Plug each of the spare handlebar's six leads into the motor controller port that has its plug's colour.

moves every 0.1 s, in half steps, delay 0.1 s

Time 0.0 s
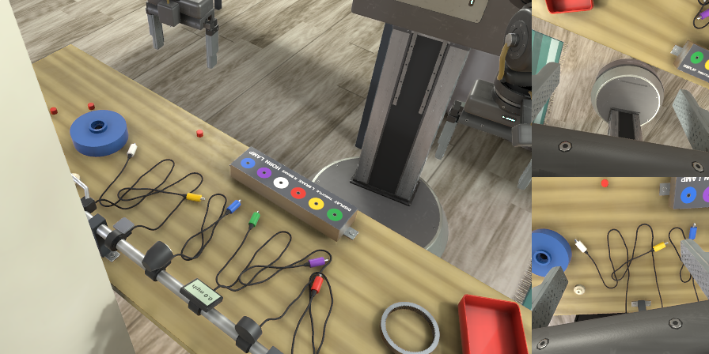C547 R467638456500600500588500453110e469558517 L584630378500600500412500547110e637552411

hold
B505500494
B516500479
R497502500 L496502499 B528499462
B534499454
B530499460
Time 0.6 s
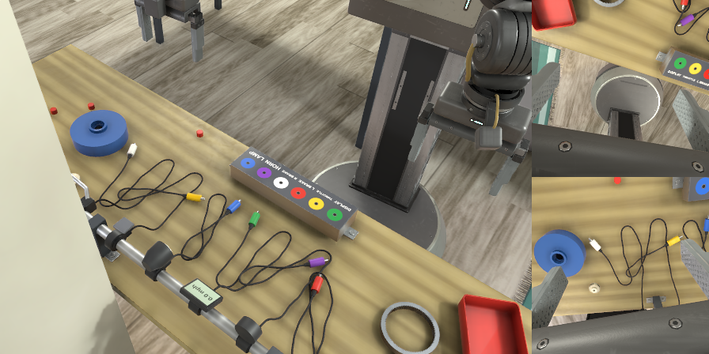C547 R455638461500600500583500445110e463558522 L564630372500600500417500555110e620552400

B519499475
R509492504
L519490509
R517488507
hold
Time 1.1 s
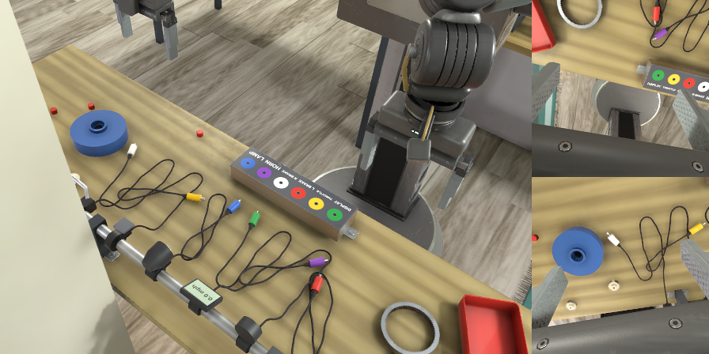C547 R450638464500600500581500441110e460558524 L555630370500600500419500559110e612552396

hold
hold
hold
hold
hold
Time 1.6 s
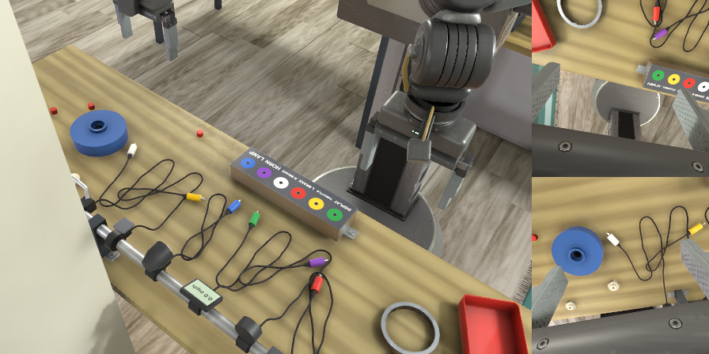C547 R449639463500600500581500441110e461558524 L554631370500600500419500559110e612552396

hold
hold
R497502498500480500500
R500500500500454500500
R503496502500426500500
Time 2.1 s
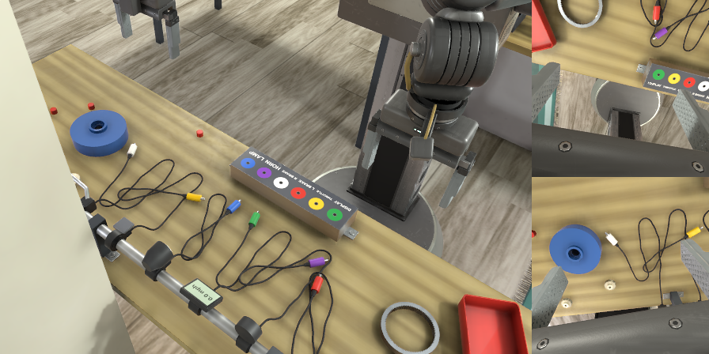C547 R449639463500600500586500449110e461558524 L554630370500600500419500559110e612552396

R503498502500406500500e510484500
R500500500500392500500
R498500499500386500500
R500500500500386500500e503496500
R502500501500384500500
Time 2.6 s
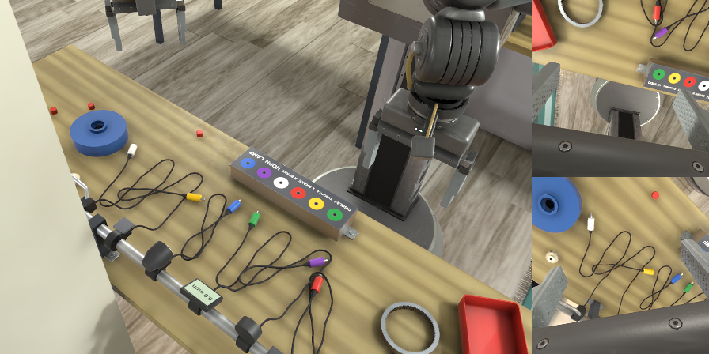C547 R449638464500600500590500544110e463554523 L555630370500600500419500559110e612552396

R500500500500382500500e497504500
R500498500500386500500
R500500500500402500500
R504500498499420502500e500500500
R516504492498444503500
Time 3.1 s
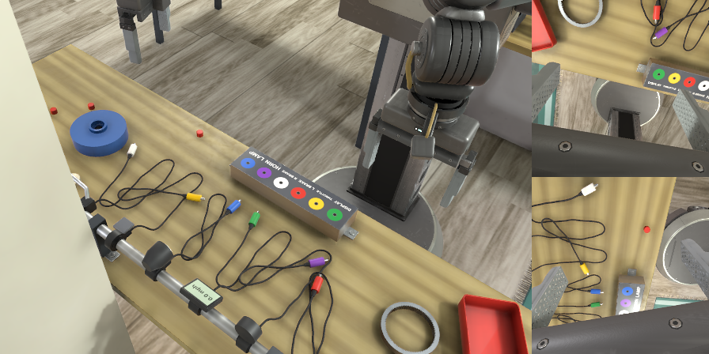C547 R450638464500600500526500597110e463554523 L555630370500600500419500559110e612552396

R531510485497464508500e495508496
R552516473495472511500e501504488
R568518465493470512500
R577520460492466514500
R577520460492464514500
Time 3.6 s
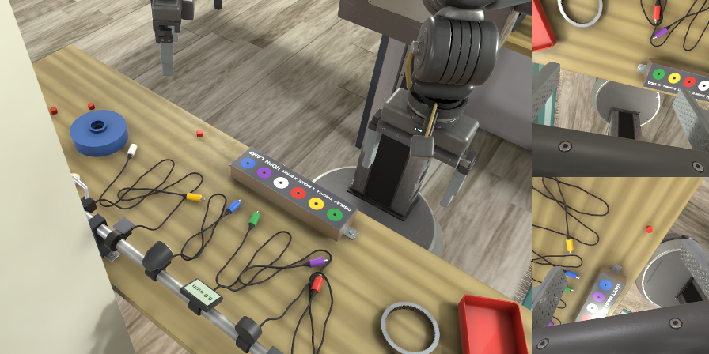C547 R463642456491599494489505599110e464555519 L555630370500600500419500559110e612552396

R576522461493466512500
R574522460493466512500
R576522461493466512500e529492447
R577522460492466514500e534490443
R577520460492466514500
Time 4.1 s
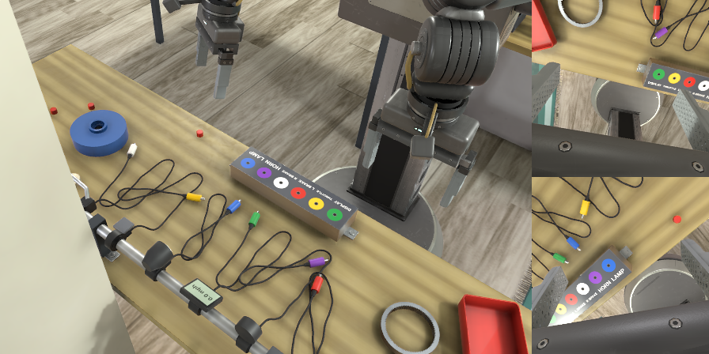C547 R482648446482597484459507591110e470553506 L554630370500600500419500559110e612552396

R576520461493464512500
R574520463493464512500
R576522461492466514500
R577522460492466514500e554502433
R577522460493466512500e556504437
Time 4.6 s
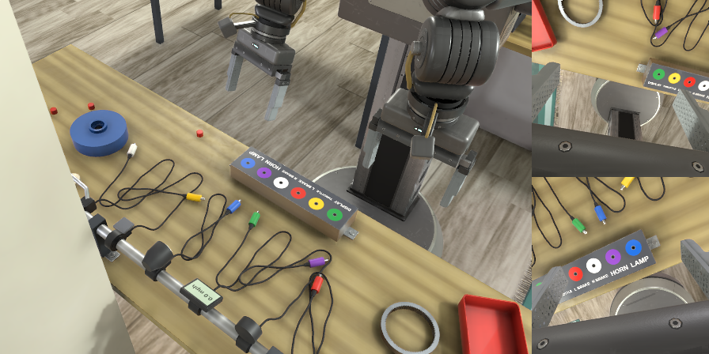C547 R502654436477593472432505573110e482554490 L554630370500600500419500559110e612552396

R569520464493466512500e551506443
R560516469493466512500
R545512476493470512500
R533510482496476509500
R519506491496486505500
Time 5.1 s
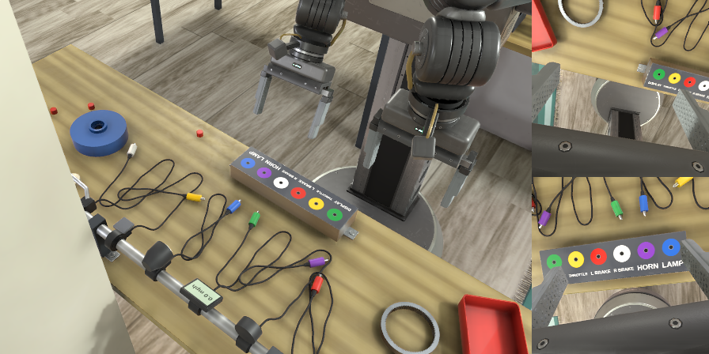C547 R516658428476589461414500552110e492556478 L555630370500600500419500559110e612552396

hold
hold
hold
hold
R491510488507498498460
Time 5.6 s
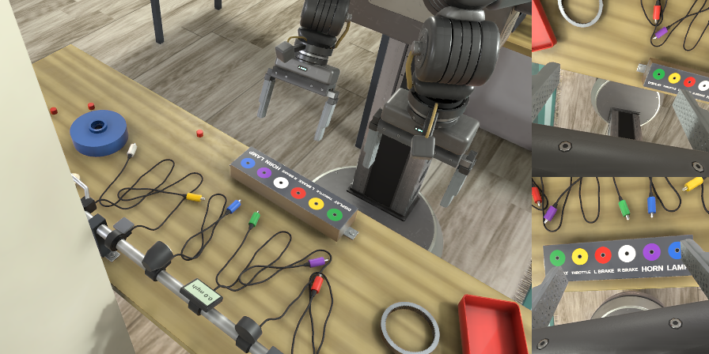C547 R517658428477588460413500550110e493556478 L555630370500600500419500559110e612552396

R482524474515496493460
R469542458523494489460
R463554448527492487460
R460560443528492486460
R461558442528492486460
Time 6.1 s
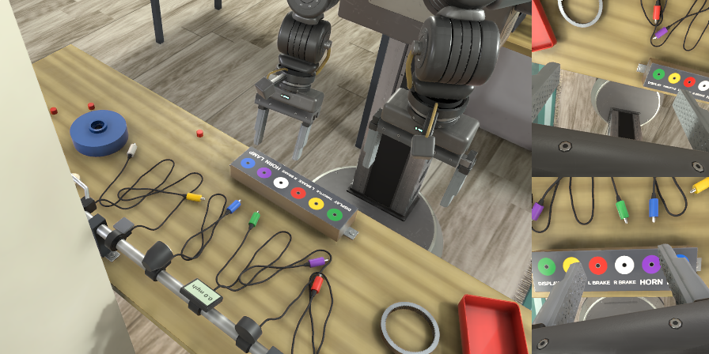C547 R510667419485596474411499545063e487565476 L554630370500600500419500559110e612552396

R463562446528492486468e519564457
R467566451527492487500e528576451
R473572463527492487500e535588449
R480576473527492487500e546596447
R489564485523492489500e546584457
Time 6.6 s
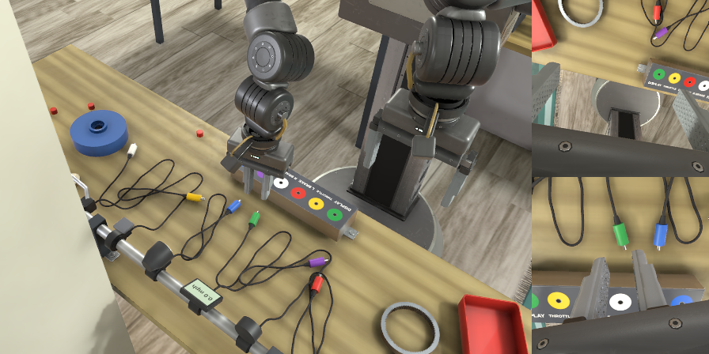C547 R502684407499600499408499539024e492584465 L555630370500600500419500559110e612552396

R496548495518494493500e544572468
R500524500510498497500
hold
hold
hold
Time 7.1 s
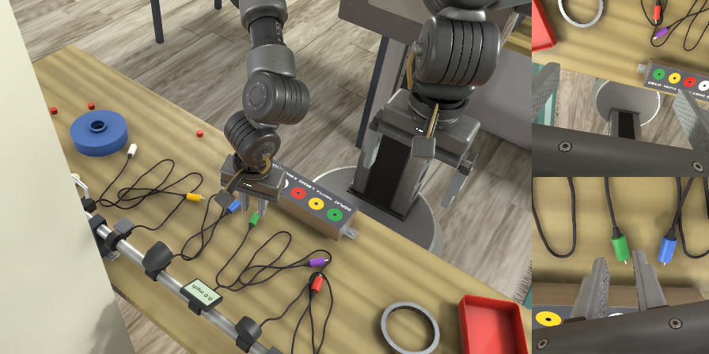C547 R501693406504599510406500535024e501598457 L555630370500600500419500559110e612552396

hold
R500516500
R500534503500498500500e500534497
R502544504e501544496
R499542502
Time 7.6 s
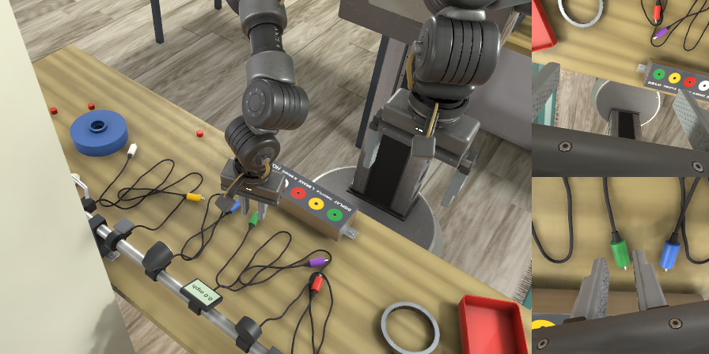C547 R501697406504599510406500535024e501601457 L555630370500600500419500559110e612552396

R500532500
R500520500
R500510500
hold
hold
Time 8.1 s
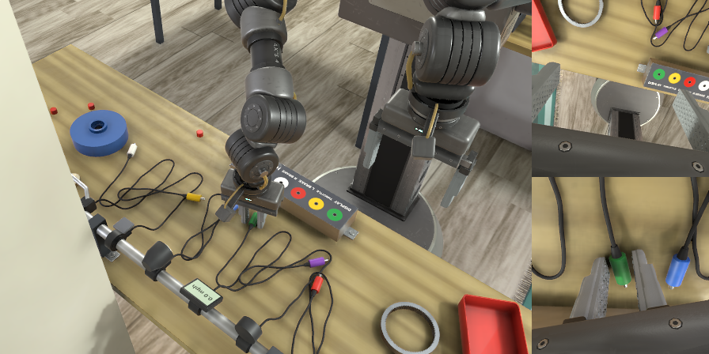C547 R501703406503599510406500535024e502608457 L555630370500600500419500559110e612552396

R500500500500500500476
hold
hold
hold
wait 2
R500492500492494497500
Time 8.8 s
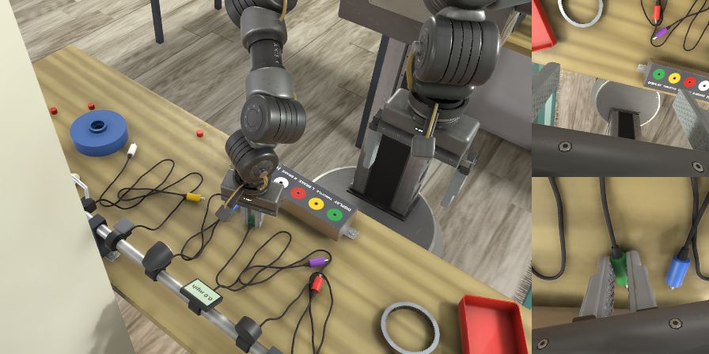C547 R501704406504599510406500535013e502608457 L555630370500600500419500559110e612552396

R500484500485486494500
R500474500477480491500
R500468500472476487500
R501460498469476485500
R501454498469476485500
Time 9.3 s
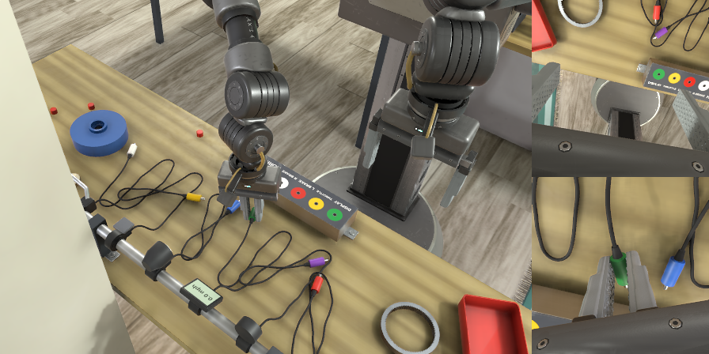C547 R501698406510599494402511519013e488602464 L555630370500600500419500559110e612552396

R503454500468476486500
R503454500468478486500
R506454499467480484500
R508456499467482484500
R516460499467482484500
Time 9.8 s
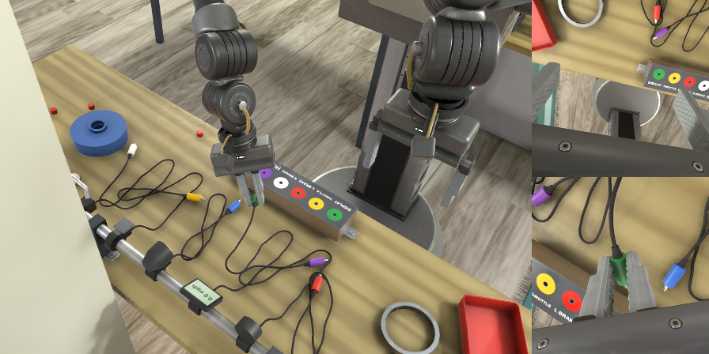C547 R502686406526592470403525494013e470597480 L555630370500600500419500559110e612552396

R523462499466482482500
R531466498466486482500
R536472499466488482500
R541482498464490481500
R544488498463492480500e476550542
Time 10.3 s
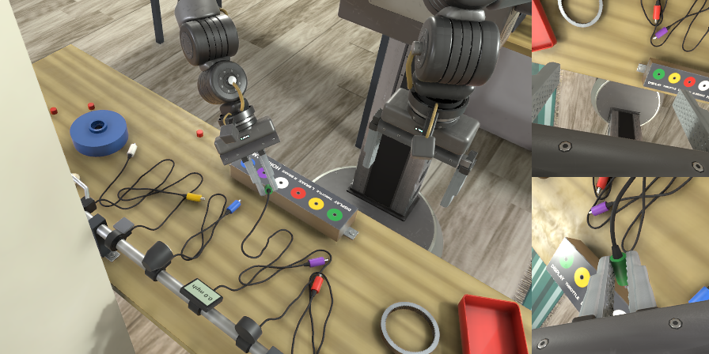C547 R510678405544574449410534473013e459602494 L555630370500600500419500559110e612552396

R546494499463496480500e482562539
R546496499463502483500e487568535
R546498499462508484500
R546500499462514487500
R544498498464520491500
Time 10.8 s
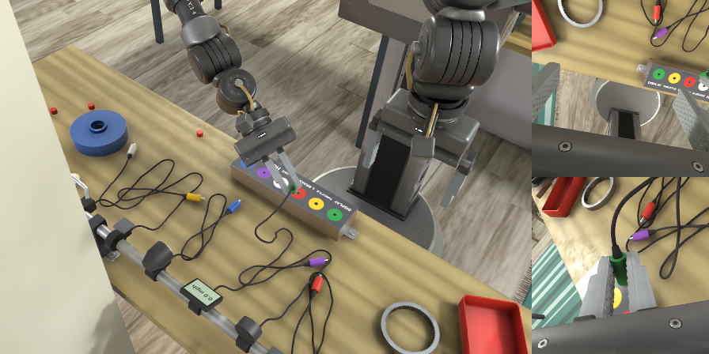C547 R521676405552546428415536462013e455617504 L555630370500600500419500559110e612552396

R544498498468524496500
R547500497470528500500
R547500497474532505500
R544504498477532511500
R543508499481534513500
